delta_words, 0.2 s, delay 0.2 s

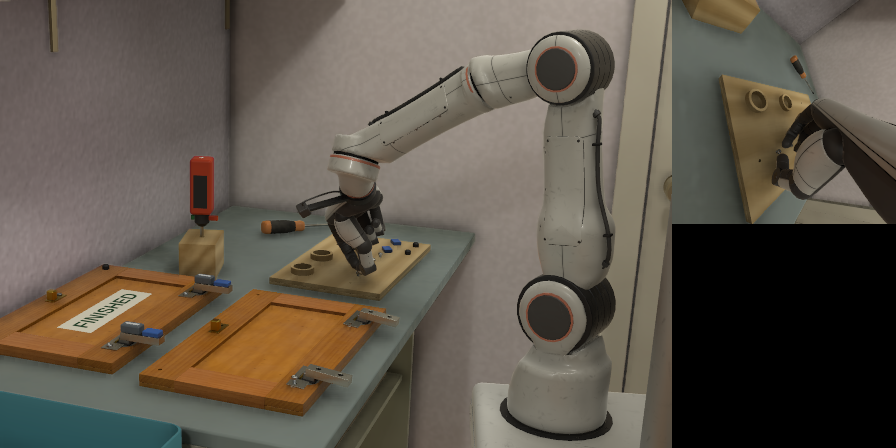R 67 567 1740, 33 94 11, -31 0 95, 3, tips 24 49 155, 26 85 157, 9 62 105, -14 57 94, -30 55 84. Camera 1391, 1 26 96, 100 -3 0

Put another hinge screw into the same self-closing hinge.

R left 3 down 5 tipaway 0 close 1i500500500m500500500r500501500l500500500
